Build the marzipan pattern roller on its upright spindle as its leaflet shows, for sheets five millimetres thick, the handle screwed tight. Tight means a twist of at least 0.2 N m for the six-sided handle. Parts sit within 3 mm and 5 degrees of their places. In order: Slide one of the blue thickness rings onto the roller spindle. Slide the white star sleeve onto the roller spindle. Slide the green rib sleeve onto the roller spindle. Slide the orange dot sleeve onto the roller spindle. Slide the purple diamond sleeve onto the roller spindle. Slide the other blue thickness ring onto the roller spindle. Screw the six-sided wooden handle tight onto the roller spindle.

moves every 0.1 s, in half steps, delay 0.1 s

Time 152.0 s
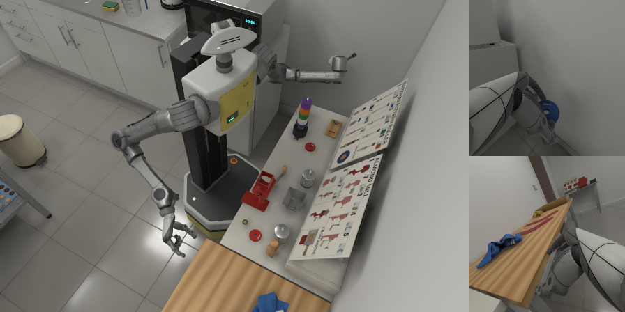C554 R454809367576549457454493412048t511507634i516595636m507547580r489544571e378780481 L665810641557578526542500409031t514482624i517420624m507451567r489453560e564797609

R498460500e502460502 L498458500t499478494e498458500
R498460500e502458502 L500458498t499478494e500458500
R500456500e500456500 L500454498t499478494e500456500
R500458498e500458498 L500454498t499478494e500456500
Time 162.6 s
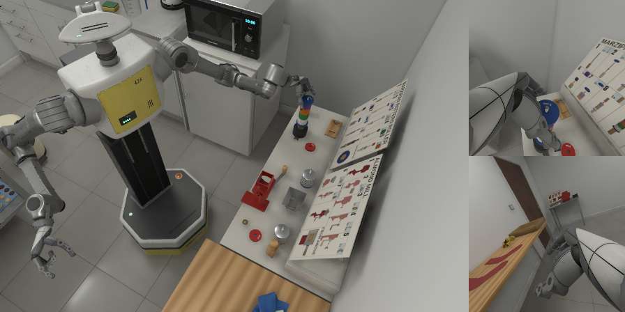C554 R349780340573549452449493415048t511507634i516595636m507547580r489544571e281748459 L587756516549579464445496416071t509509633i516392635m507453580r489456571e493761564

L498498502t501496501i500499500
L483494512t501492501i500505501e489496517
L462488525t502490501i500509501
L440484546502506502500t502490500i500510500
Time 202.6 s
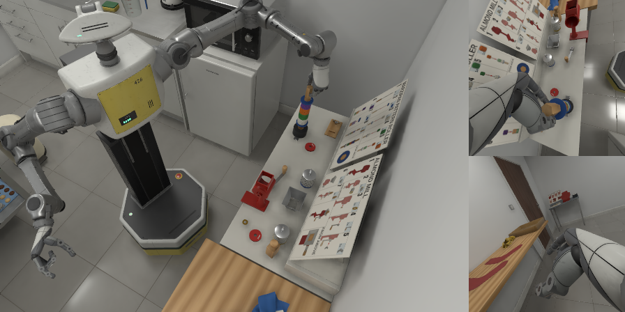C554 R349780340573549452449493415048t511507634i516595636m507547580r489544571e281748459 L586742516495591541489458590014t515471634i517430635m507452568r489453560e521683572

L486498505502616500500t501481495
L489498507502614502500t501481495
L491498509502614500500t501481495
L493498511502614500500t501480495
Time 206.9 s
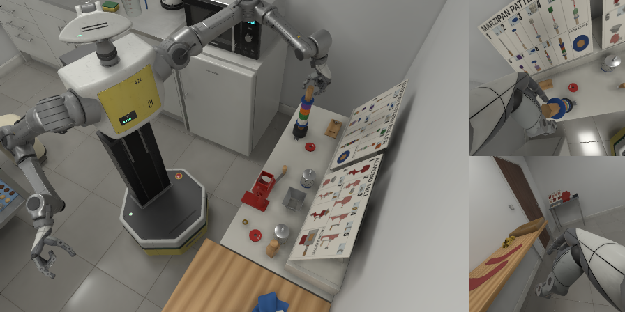C554 R349780340573549452449493415048t511507634i516595636m507547580r489544571e281748459 L587742517457590503410457506028t514480634i517418635m507453580r489457571e518676575

L493498509502384500500
L491498507500384500500
L491498507500384500500
L490496505502394500500
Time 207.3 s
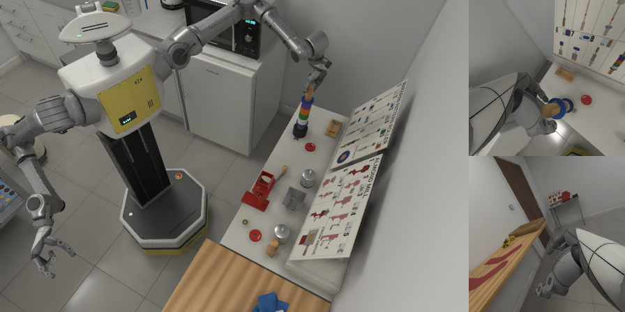C554 R349780340573549452449493415048t511507634i516595636m507547580r489544571e281748459 L587742517470590469436457436028t514480634i517418635m507453580r489457571e517675575

L490496503502414502500
L492498501500444502500
L496498498500474500500
L496498500
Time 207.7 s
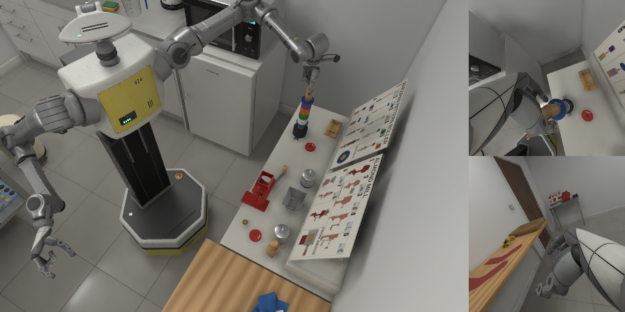C554 R349780340573549452449493415048t511507634i516595636m507547580r489544571e281748459 L586742518494591458486458411028t514480634i517418635m507453580r489457571e519677574

L496498500
hold
Lt500497500i499503500
L498496498t501496500i500504500
Lt501496500i500505500
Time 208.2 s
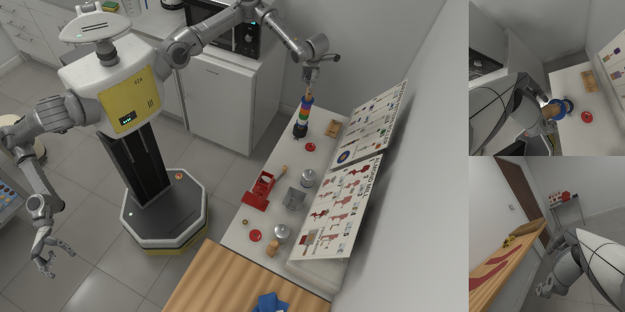C554 R349780340573549452449493415048t511507634i516595636m507547580r489544571e281748459 L586742518495591458489458410027t514479634i516419635m507453580r489457571e519677574

Lt501496500i500505500
L496498500i500504500
Lt501497500i500505500
Lt501497500i500505500
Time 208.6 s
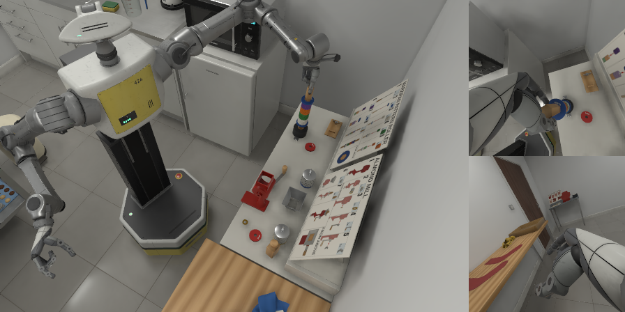C554 R349780340573549452449493415048t511507634i516595636m507547580r489544571e281748459 L586742517495591458489458410019t514474634i516425635m507453580r489457571e519677574

L498498500t501497500i500505500
Lt500501500i500501500
Lt501488497i502512496m500500498r500500499
L498498500500512500500t503474492i504525491m500500496r500500497
L500498500500532500500t503465487i505532486
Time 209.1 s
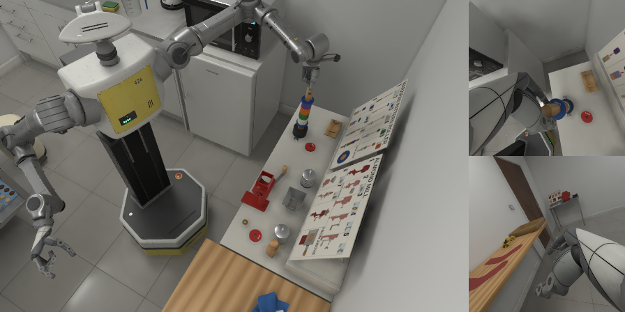C554 R349780340573549452449493415048t511507634i516595636m507547580r489544571e281748459 L586742517495591458489458410016t515473634i517429635m507453580r489457571e519677574

L502498498500558500500t503467488m500500497r500500497
L504498496498584500500t503467488m500500497r500500497
L505498493498602500500t503468488m500500497r500500497
L505498491498608500500t503468488m500500497r500500497
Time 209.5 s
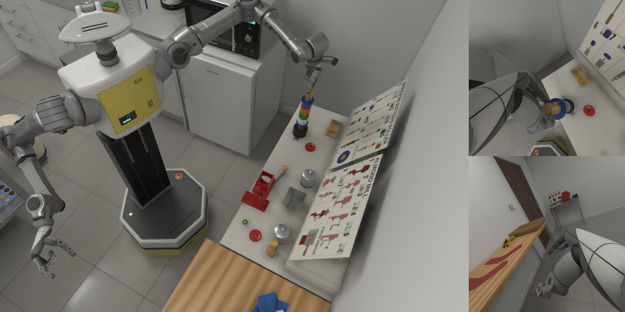C554 R349780340573549452449493415048t511507634i516595636m507547580r489544571e281748459 L587742518479591464455458421013t515470633i519430635m507453575r489456567e518676574

L503498490498608500500t504468488i504532486m500500497r500499497
L499498490498606500500t504468488m500500497r500499497
L497498490498606500500t504468487m500500497
L495498490498608502500t504468488m500500497r500499498
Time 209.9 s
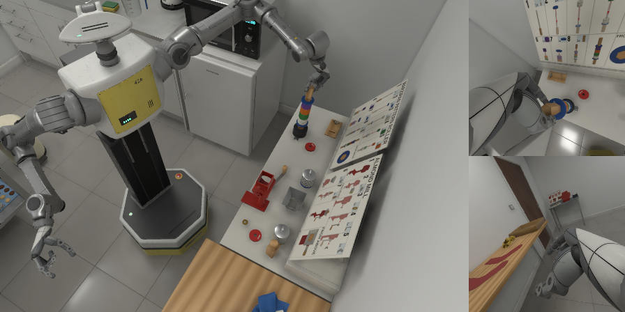C554 R349780340573549452449493415048t511507634i516595636m507547580r489544571e281748459 L587742517460591490412459476013t515470634i516430635m507453571r489456563e518676575

L493498491498608502500t504468488m500499498
L493498491498608502500t503468488r499498499
L489498493498606504500t503468488m500499499
L487498493500608504500t503468488
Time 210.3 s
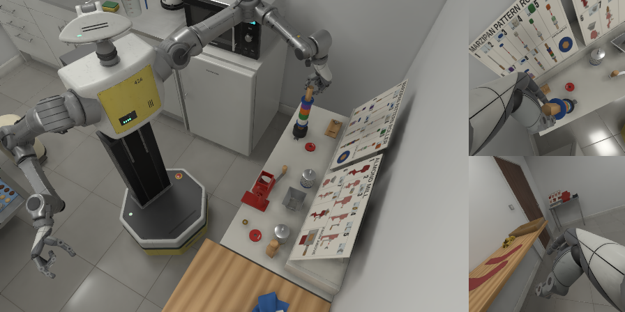C554 R349780340573549452449493415048t511507634i516595636m507547580r489544571e281748459 L587742516465591521421459545013t515470633i516430635m507452568r489454561e518678574

L488498495502608502500t503468488e513520487
L488498497502608502500t503468488
L486498499502600502500t503468488
L488498501502586502500t503468488
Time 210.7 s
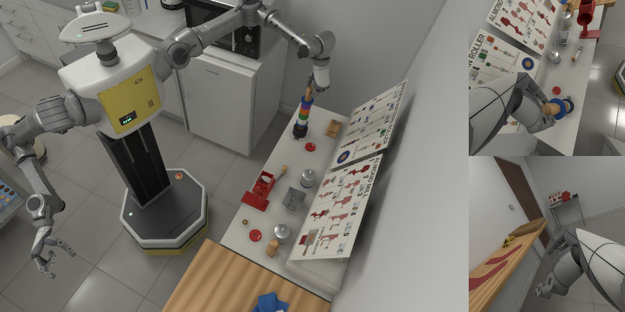C554 R349780340573549452449493415048t511507634i516595636m507547580r489544571e281748459 L586742516490591540476458588013t515470633i516430635m507451567r488453560e520682572

L490498503502576502500t503468488
L490498505502572502500t503468488
L490498505504570502500t503468488
L490498505504572500500t503468487
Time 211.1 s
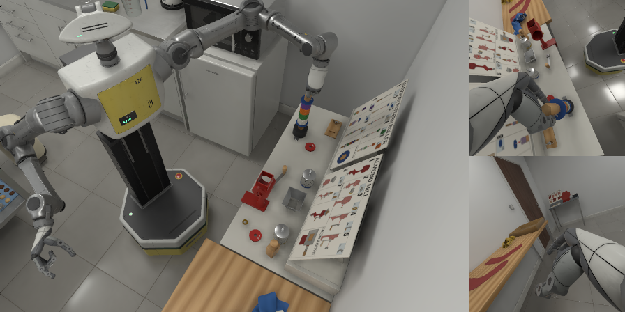C554 R349780340573549452449493415048t511507634i516595636m507547580r489544571e281748459 L586742516514591539529459587013t515470633i516430635m507451567r488453560e522685571

L490498505502572500500t503468487
L493498507502572500500t503468488
L493498509504572500500t502469488
L493498509504572500500t502469488
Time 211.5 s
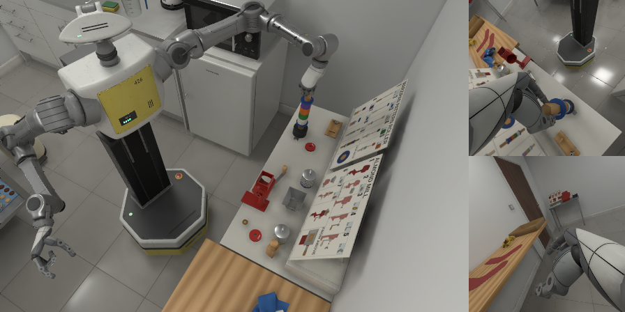C554 R349780340573549452449493415048t511507634i516595636m507547580r489544571e281748459 L586742516532591526568459561013t515470633i516430635m507451567r488453560e523687570

L495498509504572500500t502469488
L495498509504572498500t502469488
L497498506504558498500t502469488
L496498504504530498500t502468488
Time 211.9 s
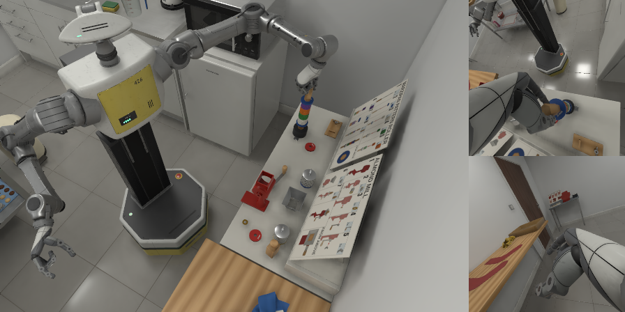C554 R349780340573549452449493415048t511507634i516595636m507547580r489544571e281748459 L585742516540591507589459520013t515470633i516430635m507451567r488453560e523688569

Lt502468488
Lt502468488
Lt502468488
Lt501483495i503517495
Lt500499500i500500501
Lt500501500i500499500
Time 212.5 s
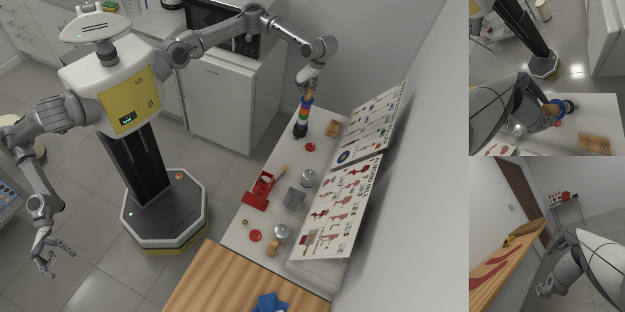C554 R349780340573549452449493415048t511507634i516595636m507547580r489544571e281748459 L585742517541591503591459509014t515470634i516429635m507451567r488453560e523688569

hold
Lt500499499i500500499
Lt500500499
L496484500t499503500i500496500m500500501
